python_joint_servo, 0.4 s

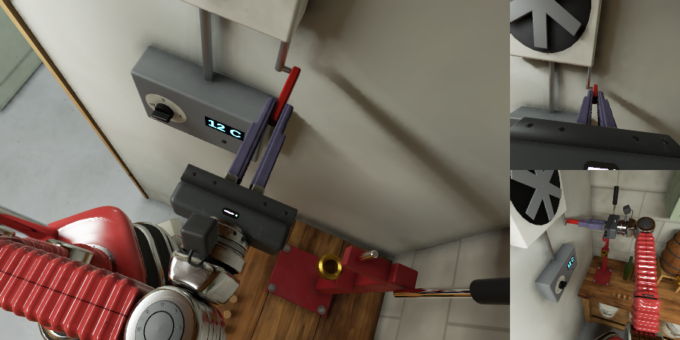R joints 38 -2 70 86 85 -68, 517 -43 1591, 70 71 -4, 71 -70 -1, 12. Camera 374 -224 1961, 22 30 -93, 92 -38 10
arm.servo_j([0.661, -0.030, 1.228, 1.493, 1.478, -1.186])
arm.gripper.move(0.012)

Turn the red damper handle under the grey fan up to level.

arm.servo_j([0.669, -0.035, 1.253, 1.533, 1.477, -1.210])
arm.gripper.move(0.052)
